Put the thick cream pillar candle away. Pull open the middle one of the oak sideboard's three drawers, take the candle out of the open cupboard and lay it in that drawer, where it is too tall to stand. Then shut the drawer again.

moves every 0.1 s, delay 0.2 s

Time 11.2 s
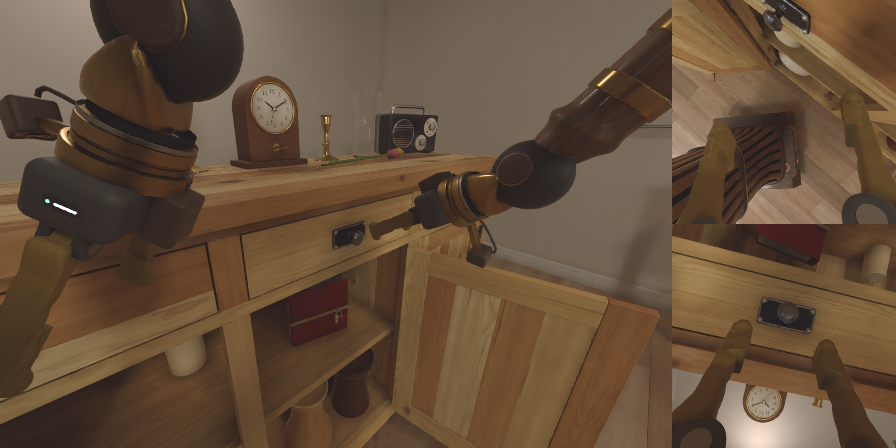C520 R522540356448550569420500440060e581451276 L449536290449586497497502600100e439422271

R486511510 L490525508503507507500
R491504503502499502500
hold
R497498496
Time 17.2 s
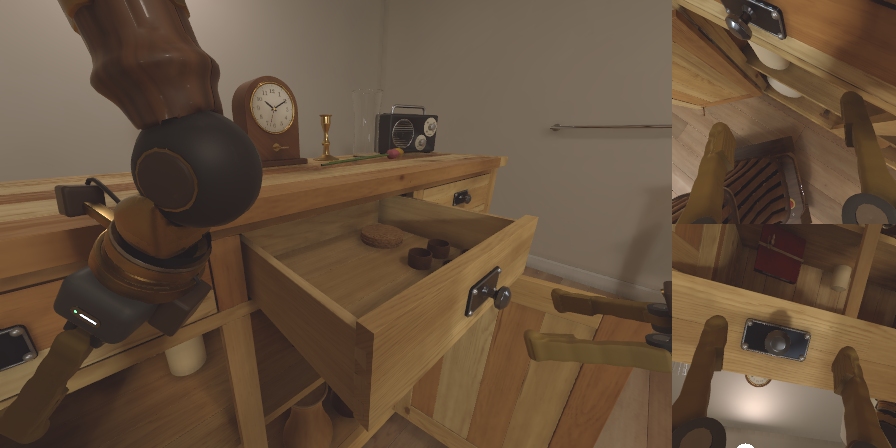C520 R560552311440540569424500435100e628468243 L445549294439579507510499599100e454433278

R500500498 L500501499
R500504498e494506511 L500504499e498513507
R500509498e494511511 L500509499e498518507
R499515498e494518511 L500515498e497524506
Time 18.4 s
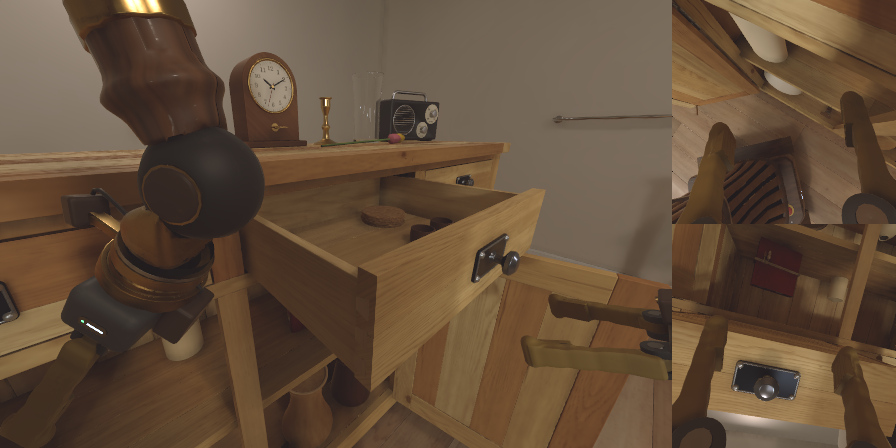C520 R560554311440540569424500435100e627468244 L445551294439579507510499600100e455434279

R500526498e495529509 L500526499e497535506
R500525498e495528510 L500526498e497534506
R500524499e495527510 L500525498e497533506
R500523499e495526509 L500523498e497532505
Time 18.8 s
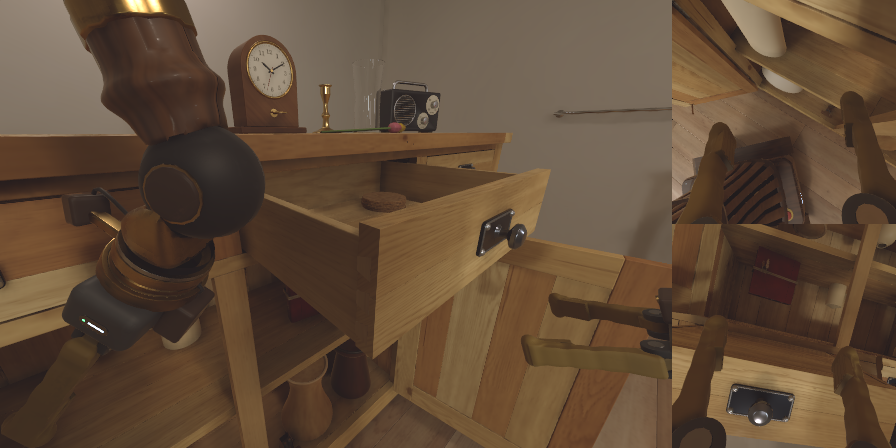C520 R560554311440540569424500435100e627468245 L445551294439579507510499599100e455434280

R500523498e495527509 L500523499e497532505
R500523498e495527509 L500523499e497532505
R500523498e495526508 L500523499e497532505
R500524499e495527509 L500525498e497533506
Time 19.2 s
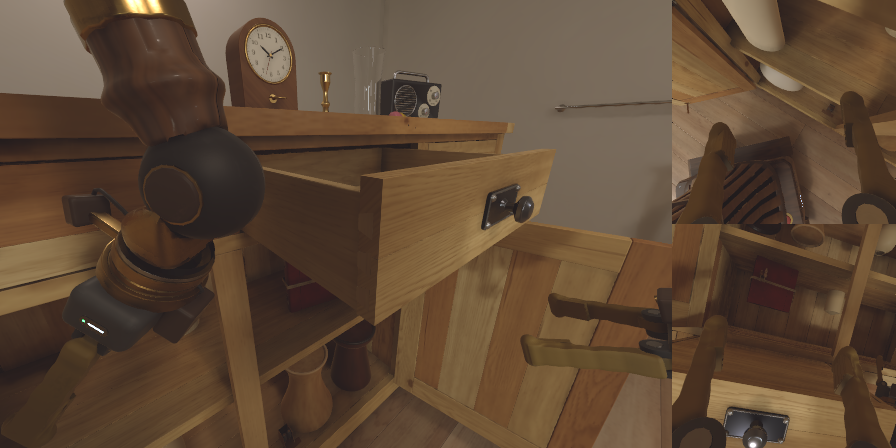C520 R560554312440540569424500435100e627468245 L445551294439579507510499599100e455434280

R500524499e495527509 L500524499e497533505
R499525499e495529509 L500526499e497535506
R499525498e495529509 L500525499e497534505
R499526498e495529509 L500526498e498535506
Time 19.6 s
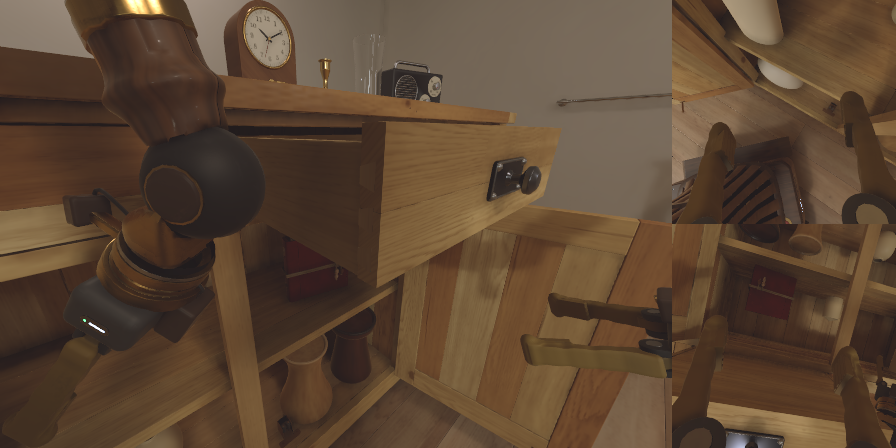C520 R560554312440540569424500435100e627468245 L445551294439579507510499599100e455434280

R500524498e495527508 L500524498e498533505
R500524499e495527508 L500525499e498533505
R500524499e495527508 L500525499e497533505
R500524498e496528507 L500524499e497533505
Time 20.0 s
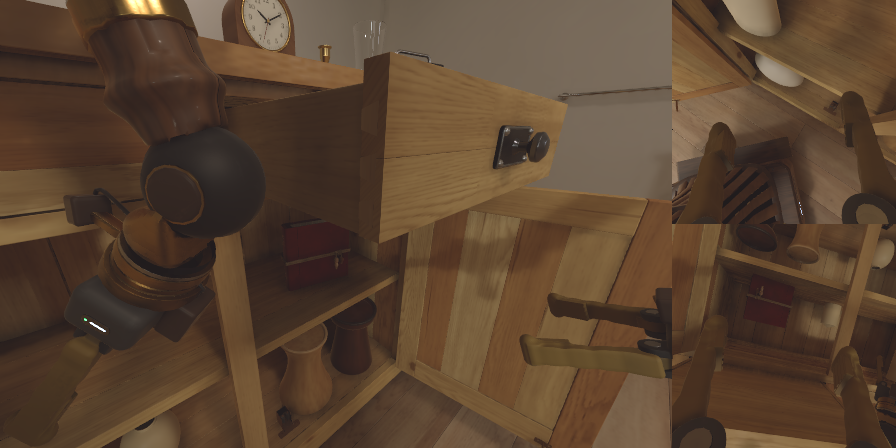C520 R560554312440540569424500435100e627468245 L445551294439579507510499599100e455434280

R500521498e496526506 L500521499e496531504
R500516498e497522504 L500516499e495526503
R500510499e497515505 L500511499e495520503
Le496514504
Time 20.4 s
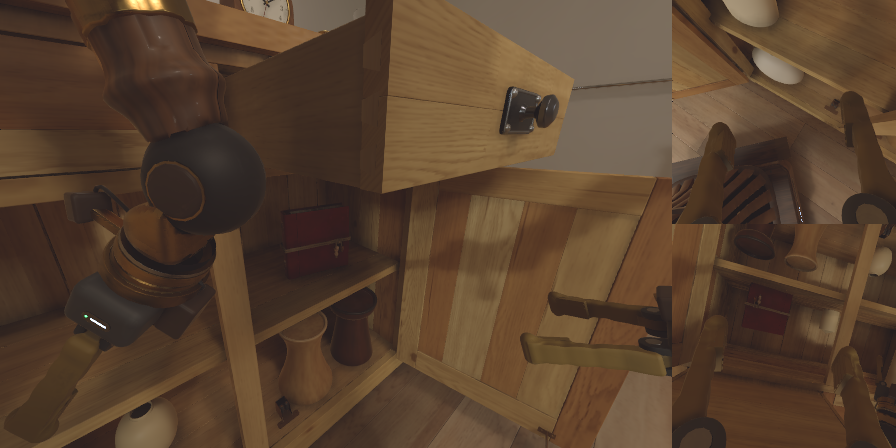C520 R560553312440540569424500435100e627467245 L445550295439579507510499600100e455434280

hold
hold
hold
L489508511501503503500
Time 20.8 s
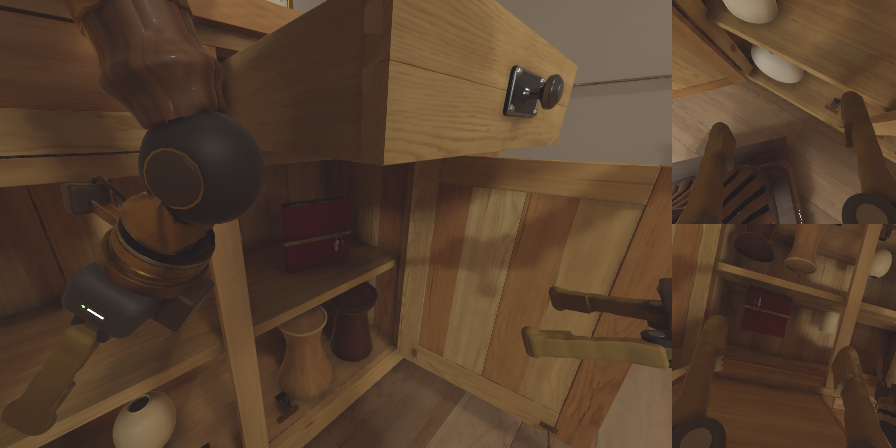C520 R560552312440540569424500435100e628467244 L445549295439579507510499599100e454434279

L478517525501507506500
L467525538502510509500
L463528545503512510500e502543523
L460528548504513510500e499545522
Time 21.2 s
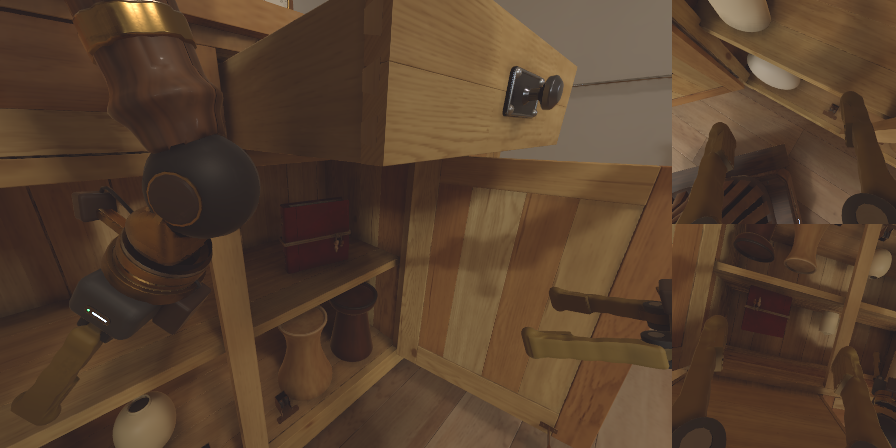C520 R560552312440540569424500435100e628467245 L441552300436576510514499599100e455436281

L458527550504513510500e496546521
L457525551505514511500e497546518
L458522552506514511500e495549517
L458521553508514512500
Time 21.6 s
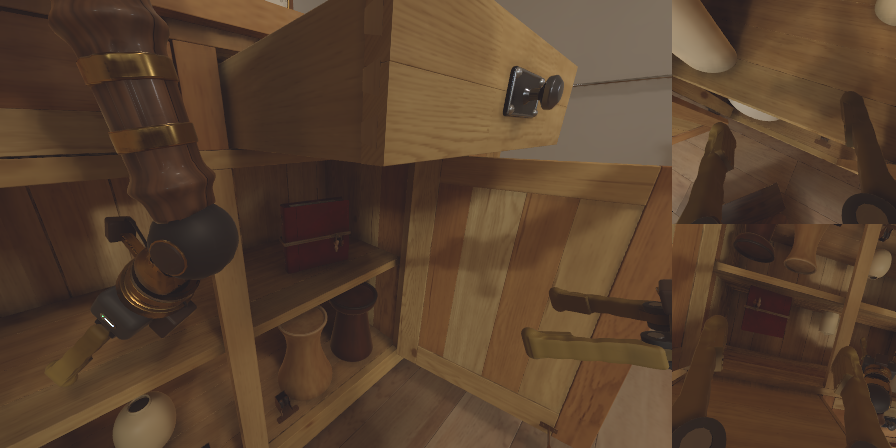C520 R560552312440540569424500435100e628467245 L428562316430568522528498596100e456448287

L460521554510514513500
L463519552512514515500
L468518550513515516500
L475514546513516516500
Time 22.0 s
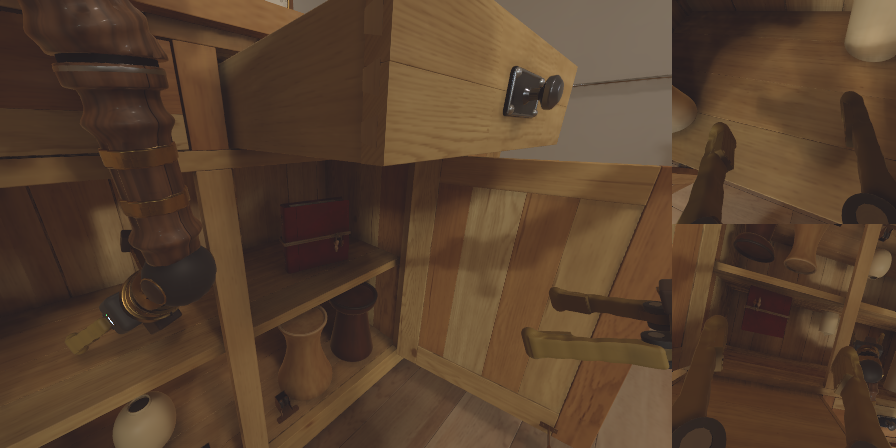C520 R560552312440540569424500435100e628467245 L413569334426555538543495590100e455462292

L481511543512517515500e494561501
L488507538511518514500e493553498
L493503535510519513500e491549497
L497500532508520512500
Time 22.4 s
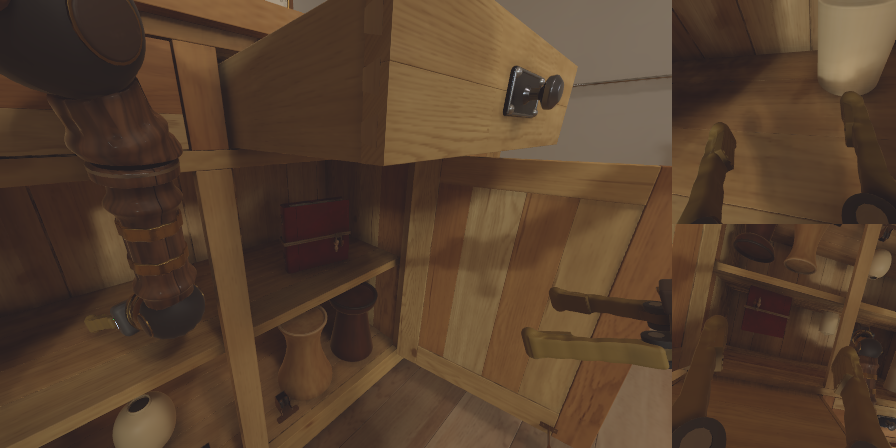C520 R560552312440540569424500435100e628467245 L405574350426535557559493581100e455481293

L500498530507520511500
L501498520505515508500
L502498510
hold
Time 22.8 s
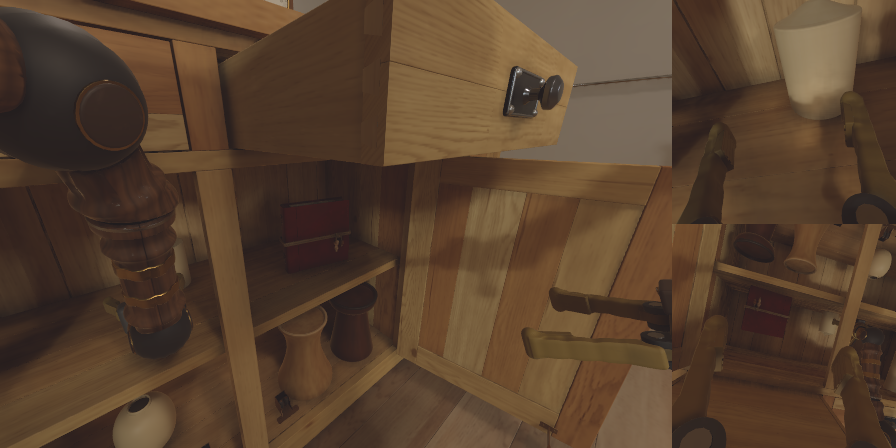C520 R560552312440540569424500435100e628467245 L404575361437519575576496565100e454493292

hold
hold
hold
hold
hold
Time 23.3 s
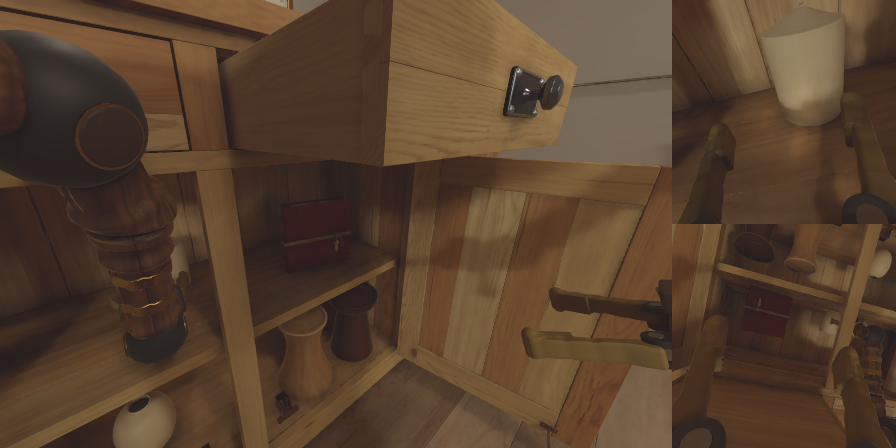C520 R560552312440540569424500435100e628467245 L404575363440516578579497561100e453496292

L499499499
hold
hold
L499498498
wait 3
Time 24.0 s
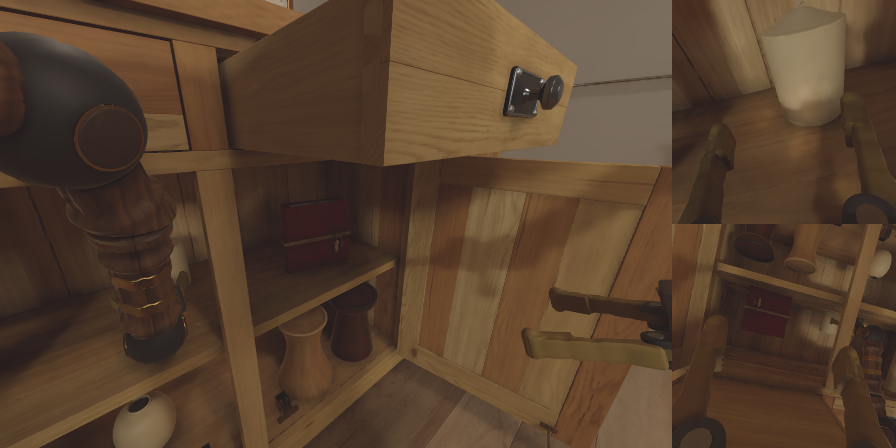C520 R560552312440540569424500435100e628467245 L404575363440517578579496561100e453496292

L501497512502506503500
L502495525504512506500
L500494535504514507500
L497494535503513506500
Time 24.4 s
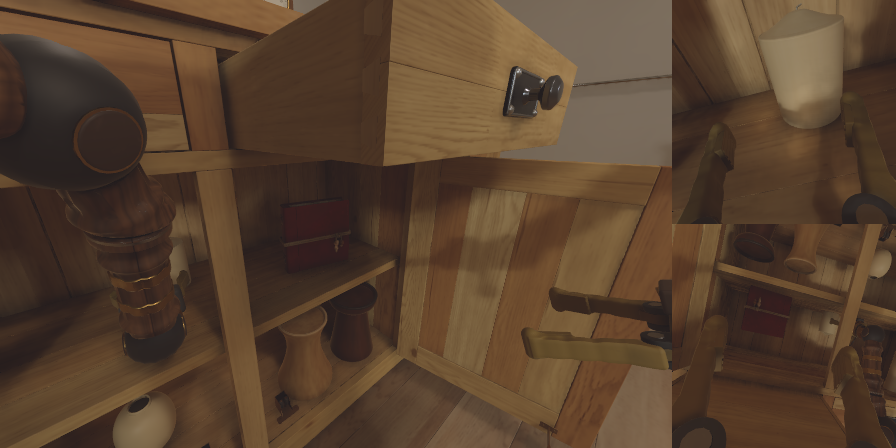C520 R560552312440540569424500435100e628468245 L404575365442515580581497559100e453496292

L492494531
L489495526501505501500
L488496523
L489497520500501500500
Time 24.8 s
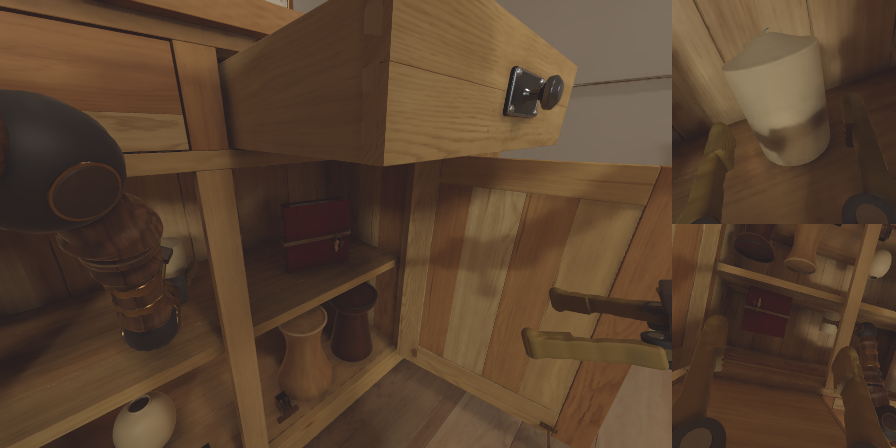C520 R560552312440540569424500435100e628467245 L403573377452509587588500548100e448503290

L492497513
L496497505
hold
hold
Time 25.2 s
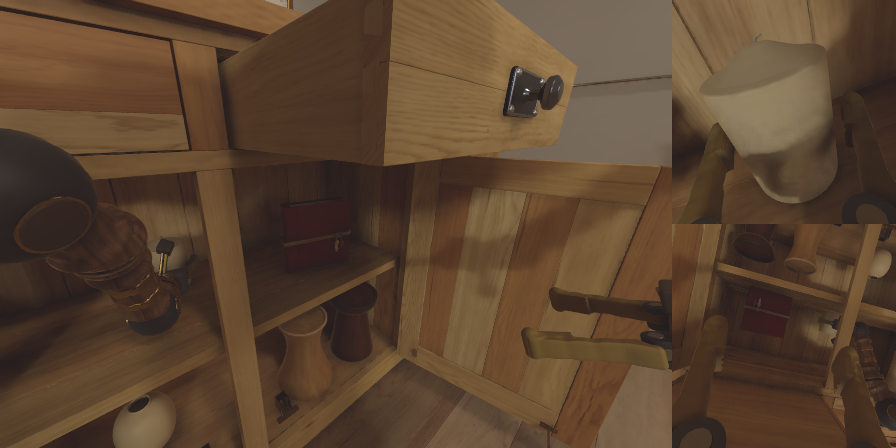C520 R560552312440540569424500435100e628467245 L399573384453508588588501547100e442509289

hold
L500498496500500500460
L500497496500500500460
L500497496500500500460
L501497496500500500460
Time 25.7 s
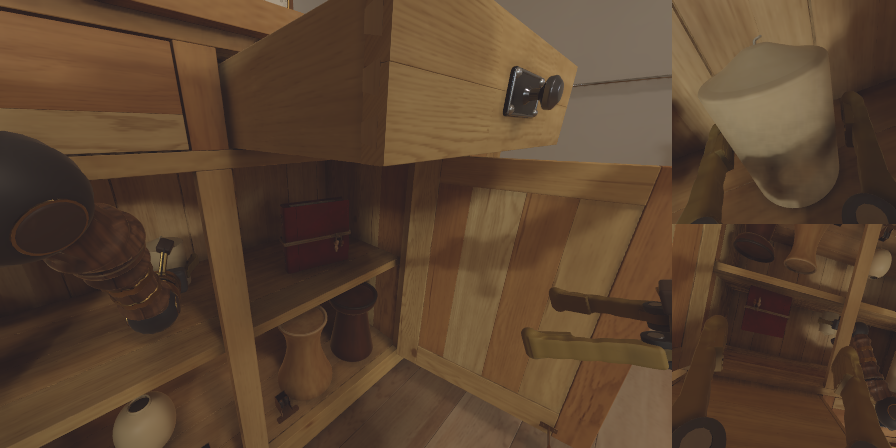C520 R560552312440540569424500435100e628468245 L399573385453508588588501547098e441509289

L500497496500500500490
L500497496500500500490
L500497496500500500490
hold
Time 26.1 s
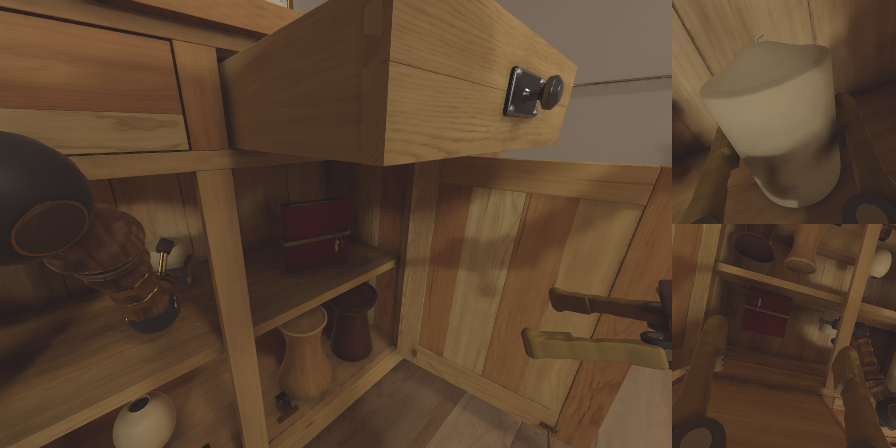C520 R560552312440540569424500435100e628468245 L399573385453508588588501547087e441509289

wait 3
L503492486502496500500
L504486476504493501500
L505485466506490501500
L503486463507488501500e512493501
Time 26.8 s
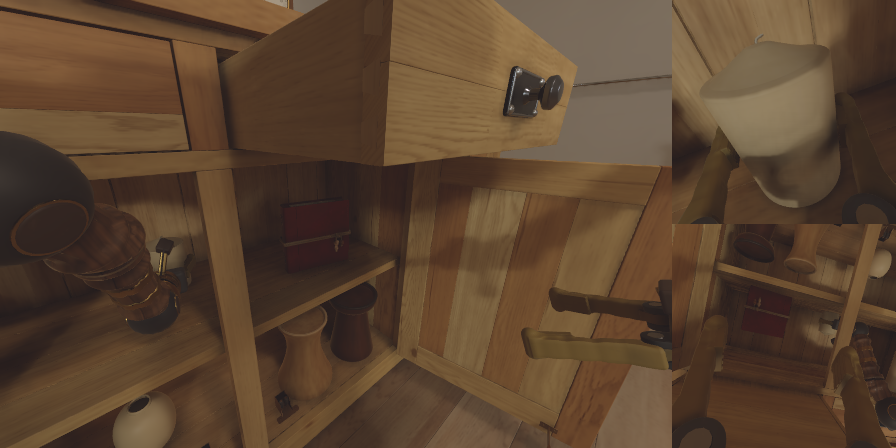C520 R560552312440540569424500435100e628467245 L399573384452508588588501548087e442509289

L501491461505485500500
L500493460502484498500
L500493459498483495500
L500494459495483493500
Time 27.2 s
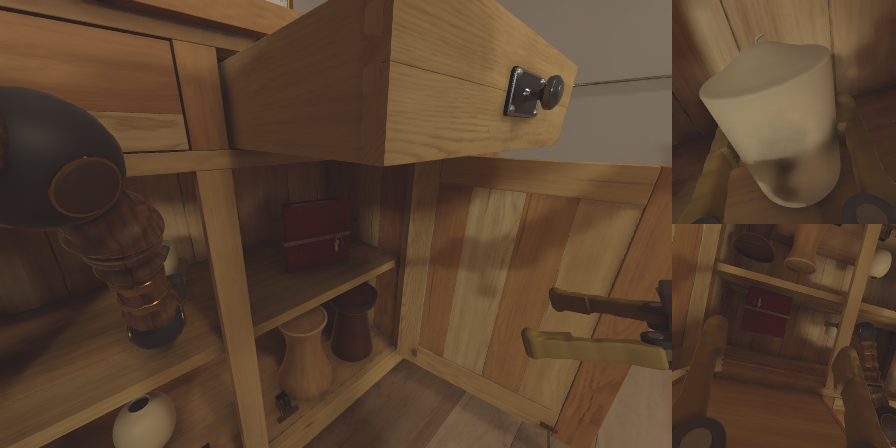C520 R560552312440540569424500435100e628468245 L400570373442503581581498558087e449502291

L501494460493483490500
L503495461491484488500
L507494462490485486500e499465505
L510494463489487485500
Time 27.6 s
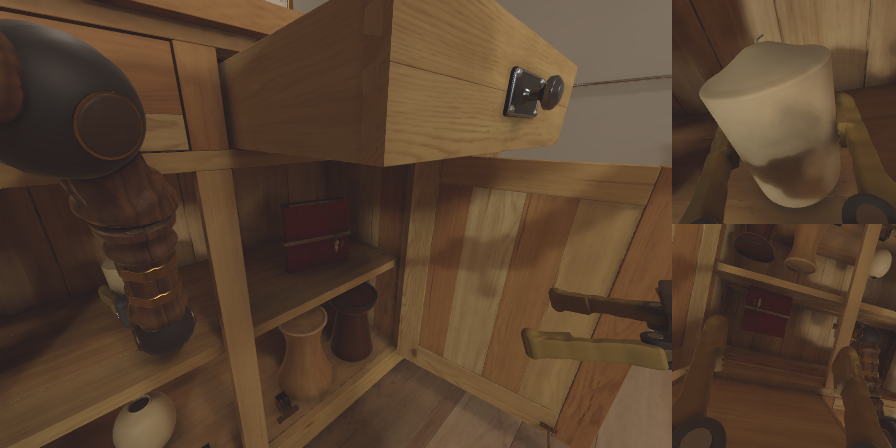C520 R560552312440540569424500435100e628468245 L401570357426514566566496575087e454489293

L514493463488489484500
L519493462487491484500
L526492461487492483500
L532491459487493483500
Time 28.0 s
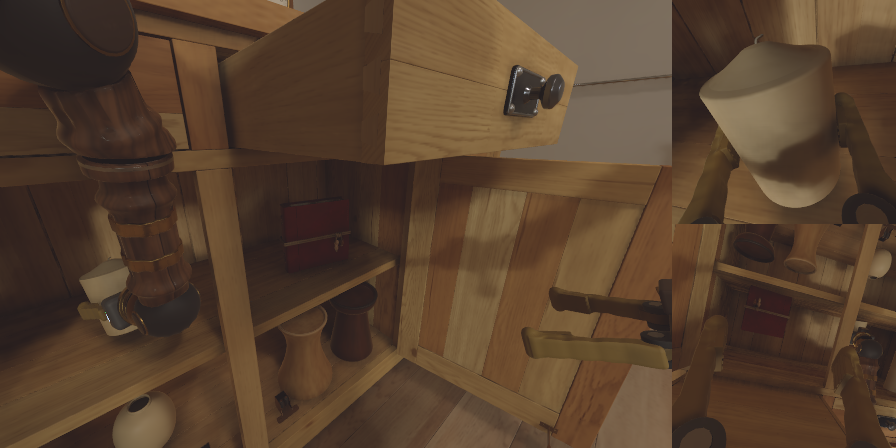C520 R560552312440540569424500435100e628467244 L403569347422533554555495583087e454477293

L539489457486495483500e496461494
L545487456486497484500e495461492
L549485457487499484500
L551483458488500485500
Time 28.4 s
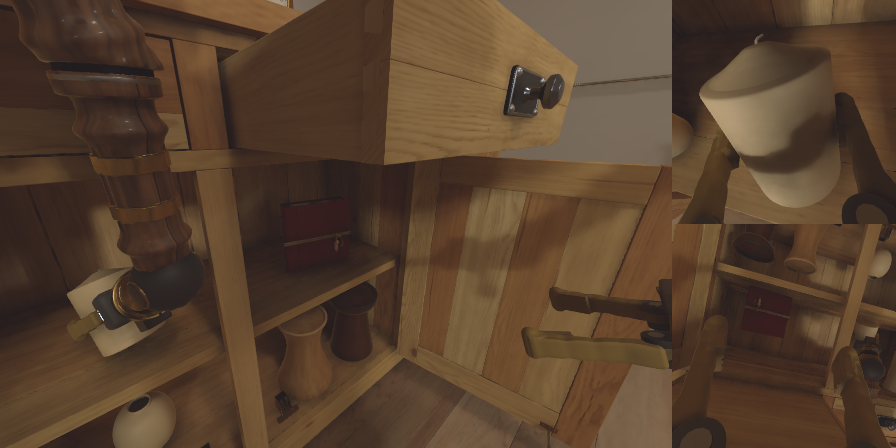C520 R560552312440540569424500435100e628467244 L413567333427555540548499588087e454462292

L552480460489501486500
L552477461490503487500e497469487
L552473463490504488500
L551470465491504488500
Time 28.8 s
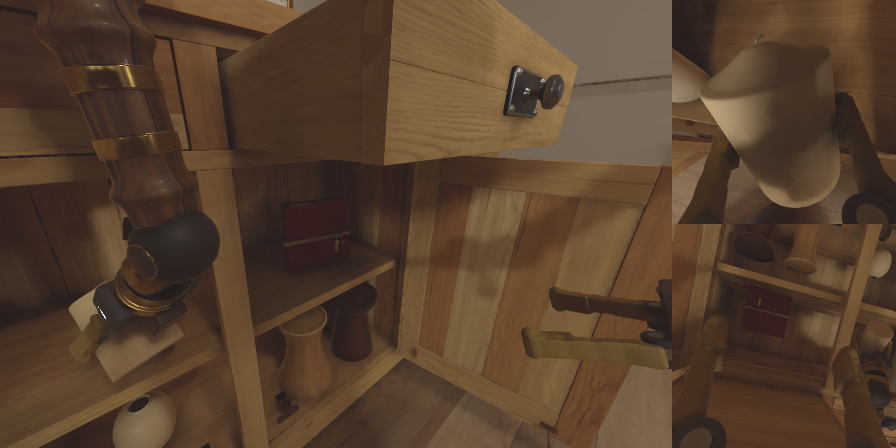C520 R560552312440540569424500435100e628467245 L430562319438573531548503588087e454447287

L549468468492505489500
L546467471493505490500e490475486
L539469475494505492500
L531473480496504493500
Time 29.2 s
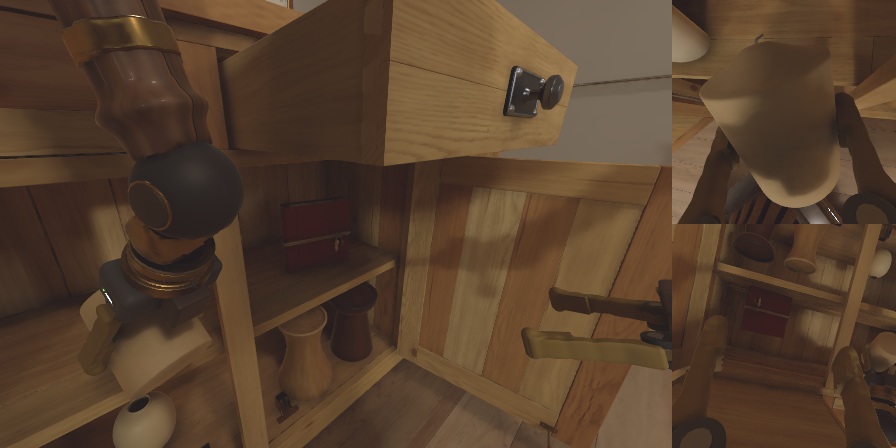C520 R560552312440540569424500435100e628468245 L447554308450583525552506585087e454435280

L519481488
L510489494499501497500
hold
hold
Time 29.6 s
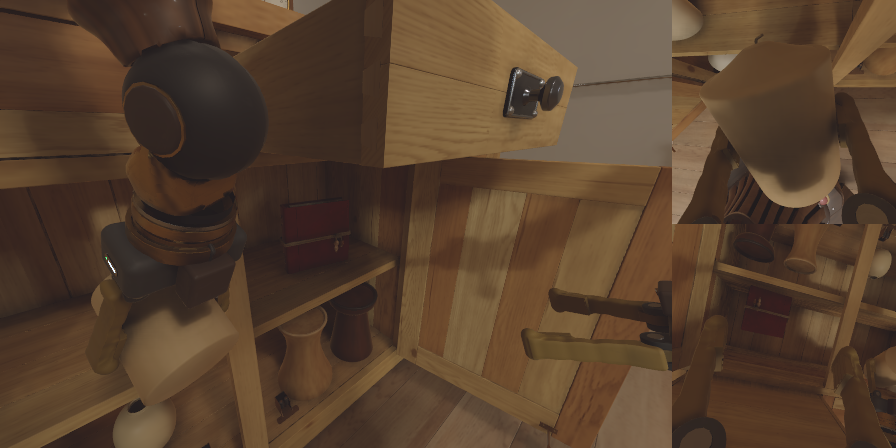C520 R560552312440540569424500435100e628468245 L458545301459588522557506582087e451427275

hold
hold
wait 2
L501499499
hold
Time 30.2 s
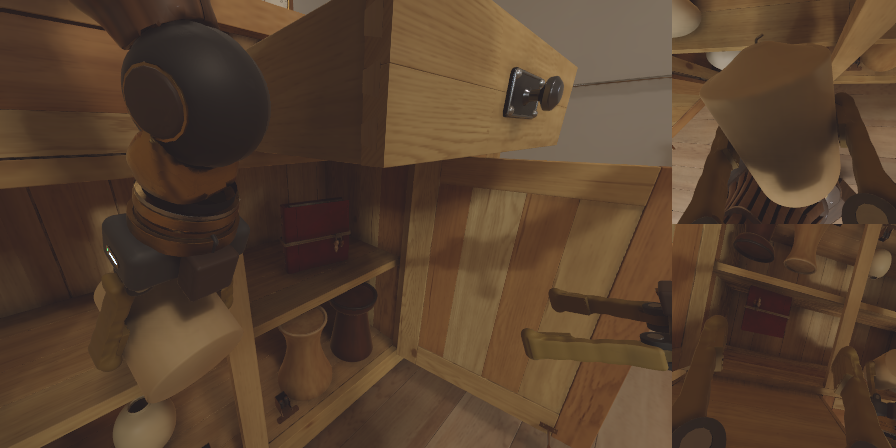C520 R560552312440540569424500435100e628468245 L459545301460589522557506582087e451426275

hold
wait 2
R500498498 L500496498
R500494498e496498508 L500493498e497502505
R500489498e496493508 L500488498e497497506
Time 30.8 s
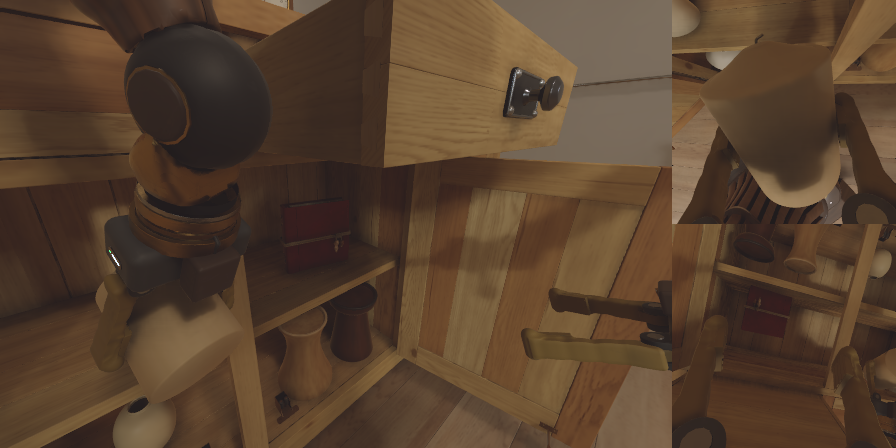C520 R560552312440540569424500435100e628468245 L459545301460589522557506582087e451427275

R499483499e495486509 L500482498e498491506
R499477499e495481509 L500476498e498485506
R500472499e496476508 L500471498e497481505
R500466498e497472505 L500466499e496477504
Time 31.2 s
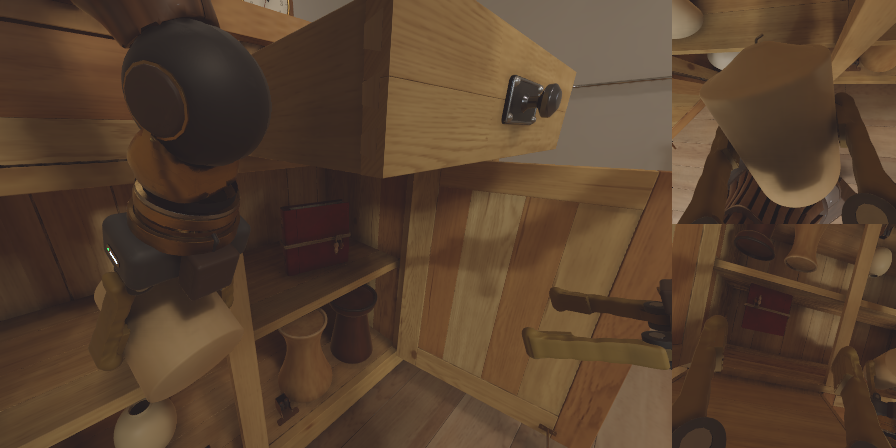C520 R560552312440540569424500435100e628467244 L459544301460589522557506582087e450426275

R500467498e496471506 L500466499e496477504
R500469498e496473507 L501468499e497478505
R500472498e495475509 L501471498e498480506
R500472499e495476509 L501471498e498481506
